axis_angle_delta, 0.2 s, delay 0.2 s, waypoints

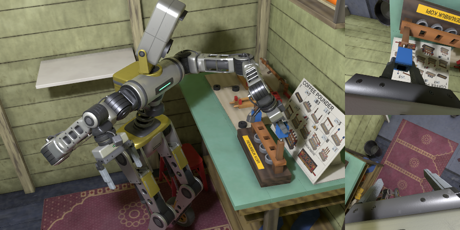R 336 -471 362, 42 0 -91, 0 -100 0, 110. L 594 124 280, 35 37 -86, -72 69 0, 37. Base. Camera 1027 -1013 1162, -54 62 -57, 78 62 -7

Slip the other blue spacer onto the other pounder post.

right position: -0.1 -0.1 0.0; rotation: -0.12 0.98 -0.13 0.8
left position: 0.0 -0.2 -2.0; gripper: 2.7
base: 0.0 0.0 0.0
